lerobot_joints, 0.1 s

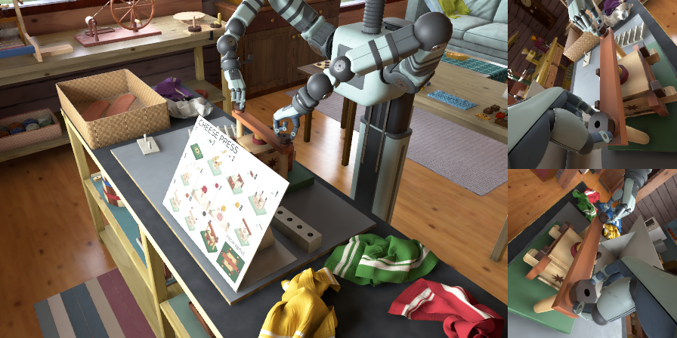R joints 142 28 22 103 -1 -36 -76, 497 -133 1033, 0 0 -100, 26 97 0, 18, tips 12 17 104, 13 60 106, 6 37 56, -8 34 50. L joints 144 35 30 110 14 -21 -65, 495 136 1035, -1 -1 -100, -56 83 0, 18, tips 14 -19 104, 12 -62 105, 6 -37 55, -9 -35 49. Torso joints 737. Base. Camera 1144 1018 1633, -44 -71 -55, -85 52 0
{"right_j1.pos": 142.0, "right_j2.pos": 28.5, "right_j3.pos": 21.6, "right_j4.pos": 102.5, "right_j5.pos": -1.2, "right_j6.pos": -35.6, "right_j7.pos": -76.4, "right_grip.pos": 23, "right_thumb_x.pos": 11.8, "right_thumb_y.pos": 17.4, "right_thumb_z.pos": 104.4, "right_index_x.pos": 12.9, "right_index_y.pos": 59.8, "right_index_z.pos": 105.6, "right_middle_x.pos": 5.6, "right_middle_y.pos": 36.9, "right_middle_z.pos": 55.6, "right_ring_x.pos": -8.2, "right_ring_y.pos": 33.9, "right_ring_z.pos": 49.7, "left_j1.pos": 143.7, "left_j2.pos": 34.8, "left_j3.pos": 29.6, "left_j4.pos": 110.4, "left_j5.pos": 14.0, "left_j6.pos": -21.4, "left_j7.pos": -65.1, "left_grip.pos": 22, "left_thumb_x.pos": 14.2, "left_thumb_y.pos": -19.1, "left_thumb_z.pos": 104.3, "left_index_x.pos": 11.7, "left_index_y.pos": -61.6, "left_index_z.pos": 105.2, "left_middle_x.pos": 5.7, "left_middle_y.pos": -37.0, "left_middle_z.pos": 55.4, "left_ring_x.pos": -8.9, "left_ring_y.pos": -35.0, "left_ring_z.pos": 49.0, "t1.pos": 736.7, "forward.pos": 0.0, "left.pos": 0.0, "turn_left.pos": 0.0}

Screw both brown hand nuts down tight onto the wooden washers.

{"right_j1.pos": 147.0, "right_j2.pos": 28.8, "right_j3.pos": 22.4, "right_j4.pos": 112.2, "right_j5.pos": 6.5, "right_j6.pos": -16.9, "right_j7.pos": -57.2, "right_grip.pos": 5, "right_thumb_x.pos": 17.5, "right_thumb_y.pos": 57.9, "right_thumb_z.pos": 85.3, "right_index_x.pos": 19.7, "right_index_y.pos": 20.0, "right_index_z.pos": 84.7, "right_middle_x.pos": 5.6, "right_middle_y.pos": 36.9, "right_middle_z.pos": 54.3, "right_ring_x.pos": -8.2, "right_ring_y.pos": 33.9, "right_ring_z.pos": 48.5, "left_j1.pos": 138.5, "left_j2.pos": 31.5, "left_j3.pos": 28.0, "left_j4.pos": 98.7, "left_j5.pos": 5.8, "left_j6.pos": -42.7, "left_j7.pos": -86.3, "left_grip.pos": 3, "left_thumb_x.pos": 17.4, "left_thumb_y.pos": -57.5, "left_thumb_z.pos": 86.2, "left_index_x.pos": 20.1, "left_index_y.pos": -20.6, "left_index_z.pos": 84.3, "left_middle_x.pos": 5.7, "left_middle_y.pos": -37.0, "left_middle_z.pos": 54.0, "left_ring_x.pos": -8.8, "left_ring_y.pos": -35.2, "left_ring_z.pos": 47.9, "t1.pos": 736.7, "forward.pos": 0.0, "left.pos": -0.1, "turn_left.pos": 0.0}
